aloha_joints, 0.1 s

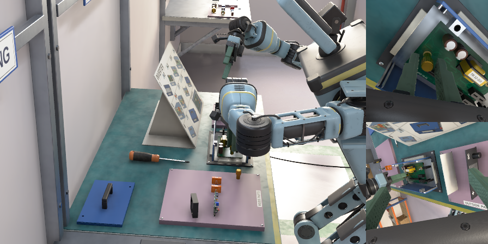R joints 64 70 -9 114 -65 80 42, 461 -304 178, 24 72 -65, 0 -67 -74, 110. L joints 117 28 -86 115 -92 93 113, 426 77 35, -1 -1 -100, 45 -89 0, 23. Torso joints 350. Base. Camera 482 1750 877, 6 -91 -41, -100 -8 3
[2.039, 0.492, -1.501, 2.012, -1.608, 1.623, 1.980, 0.21, 1.124, 1.215, -0.163, 1.990, -1.140, 1.403, 0.730, 1.00, 0.350, 0.000, 0.000, 0.000]

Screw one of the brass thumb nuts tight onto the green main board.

[2.044, 0.494, -1.506, 2.016, -1.608, 1.617, 2.462, 0.00, 1.126, 1.215, -0.163, 1.989, -1.140, 1.404, 0.731, 1.00, 0.350, 0.000, 0.000, 0.000]
